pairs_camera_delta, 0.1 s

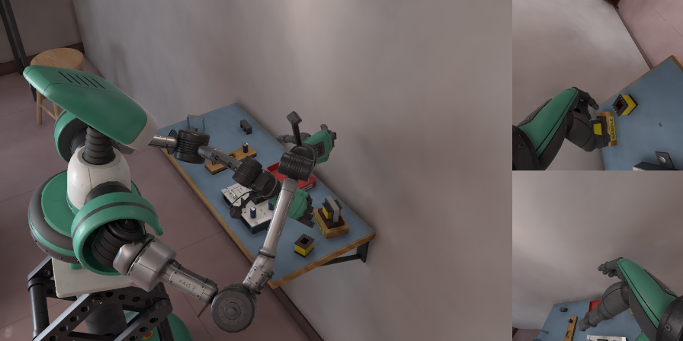R 118 -92 1456, -33 -25 91, 94 -22 28, 96, tips 15 -12 123, 21 106 124, 4 106 125, -13 107 122, -28 104 102. L 118 128 1559, 34 36 87, -78 -41 47, 34, tips 15 -13 124, 16 -81 125, 6 -43 74, -10 -40 67, -21 -39 60. Base. Camera 1205, -1 -76 -64

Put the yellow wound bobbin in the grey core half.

R: position x=+0 y=+0 z=+0 | L: position x=+10 y=+22 z=-7 rotation rx=+0.1 ry=+0.1 rz=-0.8 grip=+1 thumb thumb_x=+0 thumb_y=+0 thumb_z=+0 index index_x=+0 index_y=+0 index_z=+0 middle middle_x=+0 middle_y=+0 middle_z=-1 ring ring_x=+0 ring_y=+0 ring_z=+0 little little_x=+0 little_y=+0 little_z=+0 | base forward=+0 left=+0 turn_left=+0.0
